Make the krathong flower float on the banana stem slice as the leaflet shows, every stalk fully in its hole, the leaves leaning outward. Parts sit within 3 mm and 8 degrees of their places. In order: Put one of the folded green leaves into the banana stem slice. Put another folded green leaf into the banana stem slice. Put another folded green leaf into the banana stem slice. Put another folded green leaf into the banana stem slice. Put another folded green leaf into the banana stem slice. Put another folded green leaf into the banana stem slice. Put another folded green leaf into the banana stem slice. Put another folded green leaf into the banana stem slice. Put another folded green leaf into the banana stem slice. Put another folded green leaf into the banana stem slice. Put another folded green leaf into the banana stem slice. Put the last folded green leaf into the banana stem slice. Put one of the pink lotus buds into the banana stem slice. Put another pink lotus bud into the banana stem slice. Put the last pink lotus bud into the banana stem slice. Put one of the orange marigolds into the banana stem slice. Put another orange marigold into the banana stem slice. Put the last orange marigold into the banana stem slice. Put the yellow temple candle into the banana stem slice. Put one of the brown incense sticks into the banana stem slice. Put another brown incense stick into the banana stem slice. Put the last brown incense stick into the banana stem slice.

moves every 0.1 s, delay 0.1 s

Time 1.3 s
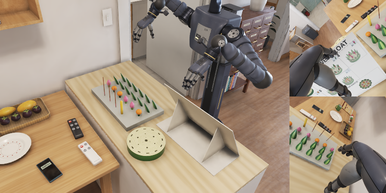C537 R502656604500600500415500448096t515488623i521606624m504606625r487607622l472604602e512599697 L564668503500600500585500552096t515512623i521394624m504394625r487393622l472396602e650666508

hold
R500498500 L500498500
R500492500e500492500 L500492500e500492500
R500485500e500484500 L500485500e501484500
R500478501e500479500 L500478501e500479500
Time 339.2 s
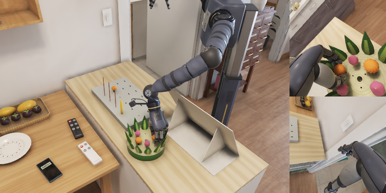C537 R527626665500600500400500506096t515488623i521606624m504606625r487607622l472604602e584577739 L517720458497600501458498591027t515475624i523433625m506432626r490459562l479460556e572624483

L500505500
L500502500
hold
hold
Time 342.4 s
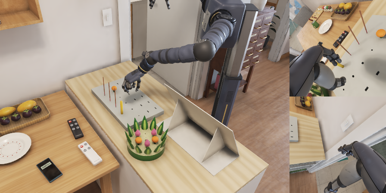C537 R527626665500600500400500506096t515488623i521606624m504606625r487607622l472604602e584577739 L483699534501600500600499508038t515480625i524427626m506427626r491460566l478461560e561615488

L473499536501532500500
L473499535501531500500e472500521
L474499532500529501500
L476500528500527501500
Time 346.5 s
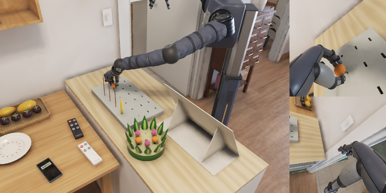C537 R527626665500600500400500506096t515488623i521606624m504606625r487607622l472604602e584577739 L455716569500600500564500423027t515476624i523433625m506433625r490459562l479460556e535636519

L502458496500498500500e502470485
L506454488500496500500e507468479
L512461477500488499500
L518476465500478499500
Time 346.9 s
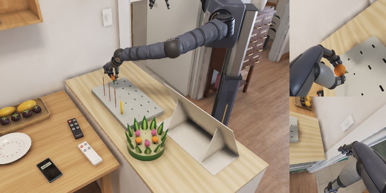C537 R527626665500600500400500506096t515488623i521606624m504606625r487607622l472604602e584577739 L456698566499600500567500426027t515476624i523433625m506433625r490459562l479460556e538623510

L521490462500472500500
L519496465501470500500e524483474
L517498469501469499500e521495479
L516501469500468499500e521500481
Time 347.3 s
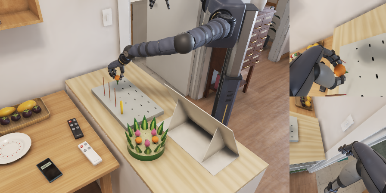C537 R527626665500600500400500506096t515488623i521606624m504606625r487607622l472604602e584577739 L465694550500600500591500459027t515476624i523433625m506433625r490459562l479460556e549615498

L516500468499468500500e520501483
L517500466500468500500e519503485
L517500466500467500500e517503487
L517501466500467500500e514503490
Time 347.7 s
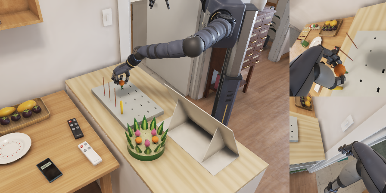C537 R527627665500600500400500506096t515488623i521606624m504606625r487607622l472604602e584578739 L472694536500600500600500505027t515476624i523433625m506433625r490459562l479460556e557616491

L516501467500467500500e510502493
L517502467499467499500e508503494
L517502467499468499500e506502497
L517502467500468499500e505501497
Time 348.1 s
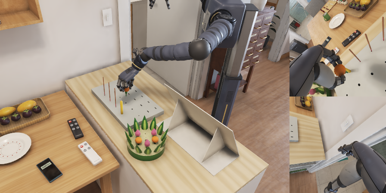C537 R527626665500600500400500506096t515488623i521606624m504606625r487607622l472604602e584577739 L480694522500600500586500551027t515476624i523433625m506433625r490459562l479460556e561617488

L517501467500467499500e504500498
L518501466500467499500e503501498
L518502466500468499500t499495499i500501500r500500499e503501498
L517502466500468499500
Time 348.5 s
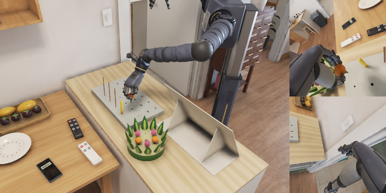C537 R527626665500600500400500506096t515488623i521606624m504606625r487607622l472604602e584577739 L487695508500600500553500585027t515476624i523433625m506433625r490459562l479460556e564618487

L517501467500468499500
L517501467499467499500
L518503467499467499500
L518504467500468500500
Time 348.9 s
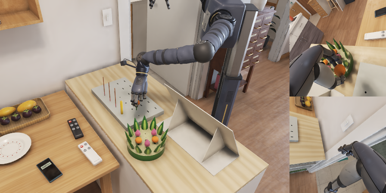C537 R527626665500600500400500506096t515488623i521606624m504606625r487607622l472604602e584577739 L495696493500600500507500600027t514475624i524433625m506433625r490459562l479460556e564619487

L518507465500470500500e501501499
L519513463500473499500
L517520467500479499500
L511528479500489500500
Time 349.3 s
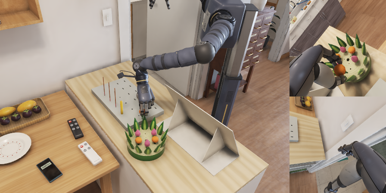C537 R527626665500600500400500506096t515488623i521606624m504606625r487607622l472604602e584577739 L503700478501600501465500594027t514475624i524433625m506433625r490459562l479460556e565621486

L505530491500496500500
L501527498
L500519500
L500509501
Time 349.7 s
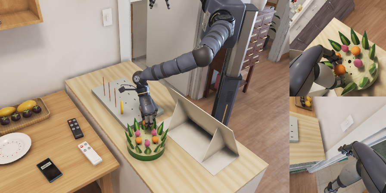C537 R527626665500600500400500506096t515488623i521606624m504606625r487607622l472604602e584577739 L505712474501600501458499591027t514475624i524433625m506433625r490459562l479460556e563625488

hold
hold
hold
L499503500t501495499m500504499
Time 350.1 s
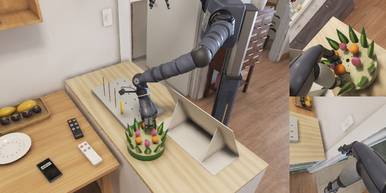C537 R527626665500600500400500506096t515488623i521606624m504606625r487607622l472604602e584577739 L505713474501600501459500591027t514475624i524433625m506433625r490459562l479460556e563625488

L499506500501500500500
L500506500
L500504500
L501503500
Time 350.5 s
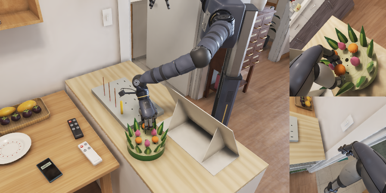C537 R527626665500600500400500506096t515488623i521606624m504606625r487607622l472604602e584577739 L504715474501600502459499591027t515475624i524433625m506433626r490459562l479460556e562626488

L501504500
L501504500
L500504500
hold
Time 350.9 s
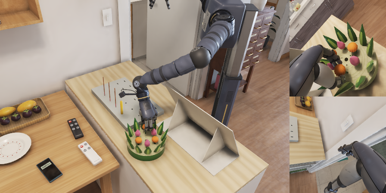C537 R527626665500600500400500506096t515488623i521606624m504606625r487607622l472604602e584577739 L505717474501600502459499591027t515475624i524433625m506433626r490459562l479460556e562627489

hold
hold
L500504500
L500509500
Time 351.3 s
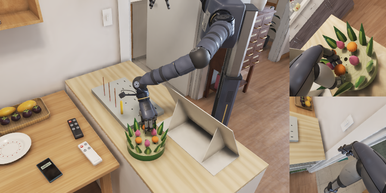C537 R527626665500600500400500506096t515488623i521606624m504606625r487607622l472604602e584577739 L505718474501600502459499591027t515475624i524433625m506433626r490459562l479460556e561627489

L500511500
L500509500
L500505500
hold
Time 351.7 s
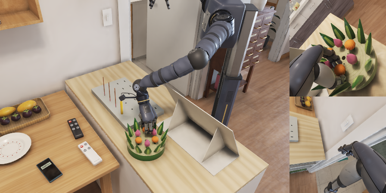C537 R527626665500600500400500506096t515488623i521606624m504606625r487607622l472604602e584577739 L505721474501600502458499591027t515475624i524433625m506433625r490459562l479460556e560629490

hold
hold
Lt500496499m500502499
L500499500t500499500i500501500m500501500
L500498500t500501500i500499500m500499500
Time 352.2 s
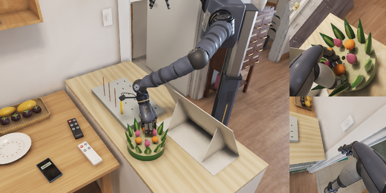C537 R527626665500600500400500506096t515488623i521606624m504606625r487607622l472604602e584577739 L505721474501600502459499591028t515476624i524433625m506433625r490459562l479460556e560629490

L500497500t500502500i500498500m500498500e499496500
L500492500t500503500i500496500m500496500e500493499
L500487501t500504500i500496500m500496500
L500482501t500502500m500496500r500500502l500500501
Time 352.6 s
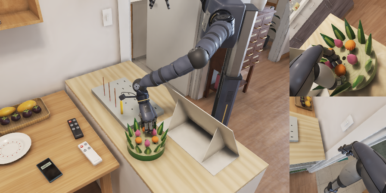C537 R527626665500600500400500506096t515488623i521606624m504606625r487607622l472604602e584577739 L505719474501600502459499591033t515478624i524430625m506430626r490459562l479460556e561626489

L498479503500501500500i500498500l500500502
L491475510500502500500r500500502
L485474520500504500500i500499500r500500502l500500502
L477476530499505500500r500500502
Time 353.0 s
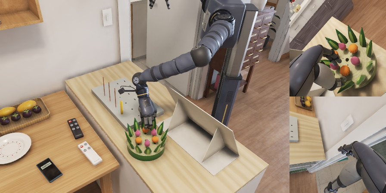C537 R527626665500600500400500506096t515488623i521606624m504606625r487607622l472604602e584577739 L502709477500600502461499592037t515480624i524427625m506427626r490459564l478460558e561623488

L471479538499507500500
L466482544499508500500l501501501e470494521
L464484546499508500500
L464486546500508500500
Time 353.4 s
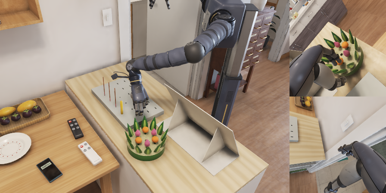C537 R527626665500600500400500506096t515488623i521606624m504606625r487607622l472604602e584578739 L489701494500600500471500596038t515480624i524427625m506427626r490459565l479461559e550621497

L467490543500508500500
L471497538500507500500
L475504533500506501500
L483513523
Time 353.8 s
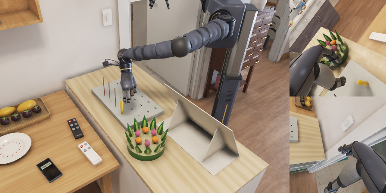C537 R527626665500600500400500506096t515488623i521606624m504606625r487607622l472604602e584577739 L476698511501600500481500598038t515480624i524427625m506427626r490459566l479461559e539622508

L490518513500502500500
L496514505500501500500
hold
hold
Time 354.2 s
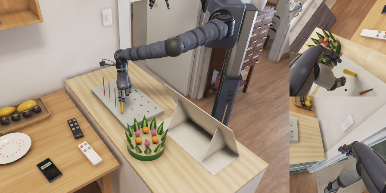C537 R527626665500600500400500506096t515488623i521606624m504606625r487607622l472604602e584577739 L471704516501600500484500599038t515480624i524427625m506427626r490459566l479461559e536626513

hold
L499508500t500496500i500504500m500505500e499501503
L498517500t500495500i500510500e495506508
L498523500t500495500i500505500m500506500
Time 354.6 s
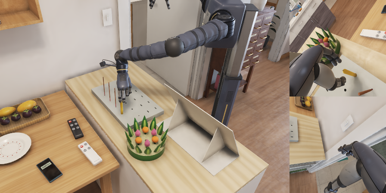C537 R527626665500600500400500506096t515488623i521606624m504606625r487607622l472604602e584577739 L471706516500600500484500599034t515478624i524429625m506429626r490459566l479461559e535627514

L498525500t500496500i500505500m500506500
L500523500t500496500i500503500
L500519500t500496500i500503500
L500513500m500502499
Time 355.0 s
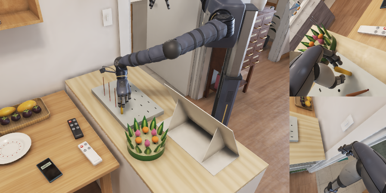C537 R527627665500600500400500506096t515488623i521606624m504606625r487607622l472604602e584577739 L471716516500600500484500599022t515473624i524436625m506436626r490459566l479461559e534632518

L500508500t501491498i499505499m500505498r500500499l500500499
L501504500t500498499i500501499m500502499r500500501l501500500
Lt500500501i500499500m500499500l500500501
L500500500t499503501m500497501r500500501l500500501
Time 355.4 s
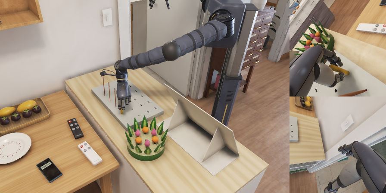C537 R527626665500600500400500506096t515488623i521606624m504606625r487607622l472604602e584577739 L471719516500600500484500599013t516467623i523439624m506439624r490460566l479461559e534634518

hold
Lt500496500i500503501m500503501
Lt500495500i500504500m500504500
Lt500495500i500505500m500505500
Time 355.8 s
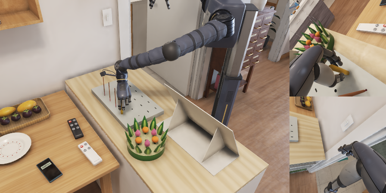C537 R527626665500600500400500506096t515488623i521606624m504606625r487607622l472604602e584577739 L471719516500600500484500599014t515468624i524438626m506438626r490460566l479461560e534634518

Lt500495500i500506500m500505500
Lt500497500i500505500m500502500
Lt500500499i500506500m500500499
Lt500495498i500502499m500503499r500500499l500500499
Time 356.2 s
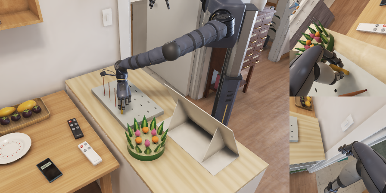C537 R527626665500600500400500506096t515488623i521606624m504606625r487607622l472604602e584577739 L471719516500600500484500599008t515465625i524444626m506442626r490460566l479461560e534634518

Lm500503499r500500497l500500498
Lt501494499l501500497
L501497500r500500497
L501494500l500499498
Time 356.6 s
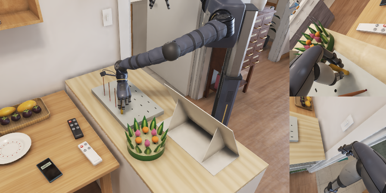C537 R527626665500600500400500506096t515488623i521606624m504606625r487607622l472604602e584577739 L471719516500600500484500599007t515465624i524444626m506442626r490460564l479461558e534634518

L500492500
L500490500
L500485500
L500479499
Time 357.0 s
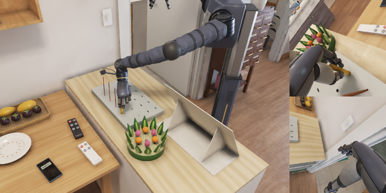C537 R527626665500600500400500506096t515488623i521606624m504606625r487607622l472604602e584577739 L471715516500600500484500599007t515464625i524443626m506442626r490460562l478460556e535631516

L501472494500499500500e505482489
L504467487500497500500e506480486
L509469472500492500500e511483481
L512476458500487500500e514487480
